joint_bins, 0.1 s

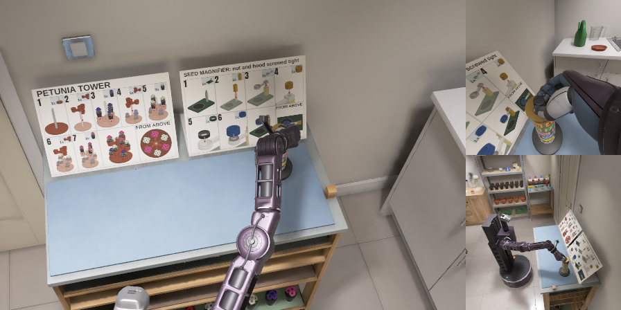R joints 118 29 -109 28 -101 59 -89, 729 -376 227, 69 21 -69, 29 -96 0, 16, tips 13 25 104, 19 53 105, 5 53 105, -8 35 47, -18 34 43. Torso joints 459. Base. Camera -326 -176 1551, 58 -3 -81, 1 -100 5

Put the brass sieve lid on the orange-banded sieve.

127 128 128 128 128 127 127 3 128 128 128 128 128 128 128 128 128 128 128 128 128 128 128 128 128 128 128
